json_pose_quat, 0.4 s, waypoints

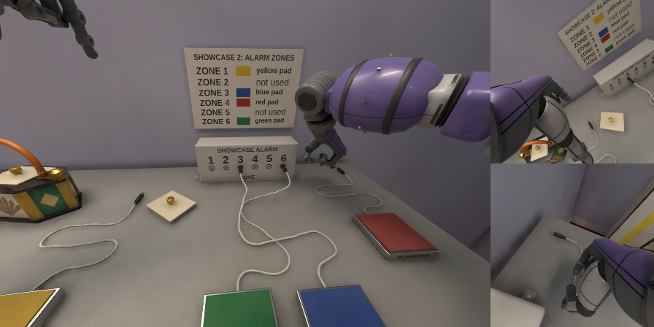R 659 -240 68, 24 21 -95, -6 -97 -23, 11, tips 18 29 106, 18 66 107, 7 44 74, -10 40 66. L 478 212 339, 0 0 -100, -100 0 0, 71, tips 15 12 123, 15 -104 124, 6 -43 75, -10 -40 66. Base. Head -3 26. Camera 228 -5 295, 89 -5 -45, -5 -100 0
{"right": {"position": [0.659, -0.240, 0.068], "rotation": [0.110, -0.986, 0.041, -0.117], "gripper": 0.011, "thumb": [0.018, 0.029, 0.106], "index": [0.018, 0.066, 0.107], "middle": [0.007, 0.044, 0.074], "ring": [-0.010, 0.040, 0.066]}, "left": {"position": [0.478, 0.212, 0.339], "rotation": [0.000, 0.707, -0.707, 0.000], "gripper": 0.071, "thumb": [0.015, 0.012, 0.123], "index": [0.015, -0.104, 0.124], "middle": [0.006, -0.043, 0.075], "ring": [-0.010, -0.040, 0.066]}, "base": [0.000, 0.000, 0.000], "head": [-0.052, 0.462]}

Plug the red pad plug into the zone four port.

{"right": {"position": [0.713, -0.381, 0.039], "rotation": [-0.002, -0.993, -0.003, -0.121], "gripper": 0.010}, "left": {"index": [0.015, -0.106, 0.124], "ring": [-0.010, -0.041, 0.066]}}
